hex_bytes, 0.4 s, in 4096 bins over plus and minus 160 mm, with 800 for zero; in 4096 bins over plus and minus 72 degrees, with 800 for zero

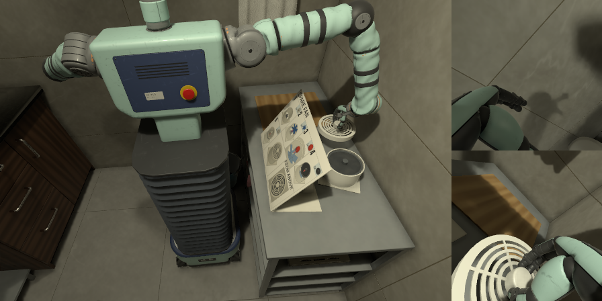R 455 682 752, 0 100 0, 2 0 100, 27, tips 13 19 104, 20 58 105, 6 60 105. L -397 547 1030, 0 100 0, 9 0 -100, 81, tips 13 10 103, 18 -89 104, 3 -89 105. Base. Camera 817, -3 74 67, 100 4 0

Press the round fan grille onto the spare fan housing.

7C936E8098017F989AD808008008007FA7F17FC800800800800800800800800800000800800800800800800800800800800800800
